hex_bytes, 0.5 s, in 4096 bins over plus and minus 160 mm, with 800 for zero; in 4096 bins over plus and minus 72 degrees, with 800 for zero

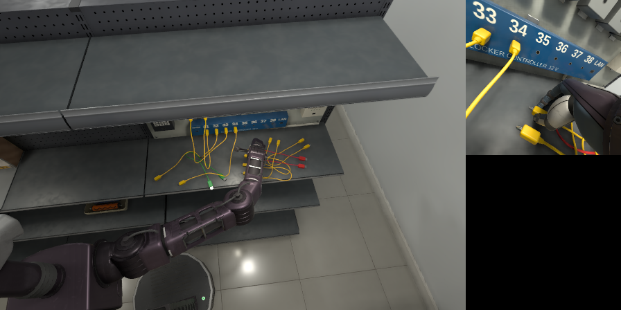R 79 936 570, -21 96 17, 43 -7 90, 9, tips 13 28 104, 17 50 106, 3 50 105, -11 45 102, -23 45 92. Base. Camera 2001, -1 87 50, 100 1 0

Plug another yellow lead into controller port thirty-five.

84C81170A800800800FFF7F87DF8208017FC8068047F47FB8027EF7F9800800800800800800
